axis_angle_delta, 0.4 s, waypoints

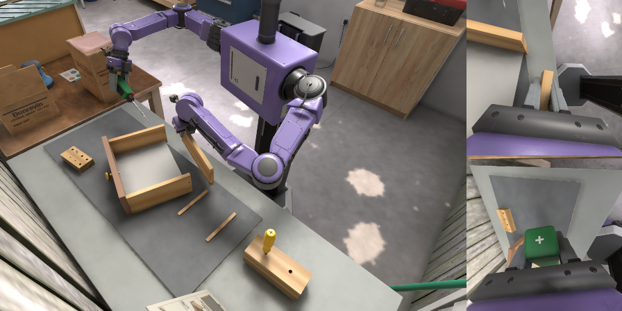R 483 -413 932, 40 26 -88, -80 -37 -47, 46. L 367 -77 867, -7 -42 -91, -99 14 0, 19. Base. Camera 734 663 1624, -44 -52 -74, -79 61 4

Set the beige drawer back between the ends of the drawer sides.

right position: -5.6 -0.5 -5.3; rotation: 0.66 0.49 -0.58 19.3; gripper: 3.6
left position: 1.5 -5.0 -0.4; rotation: -0.02 -0.25 -0.97 2.0; gripper: 0.0
base: 0.0 0.0 0.0
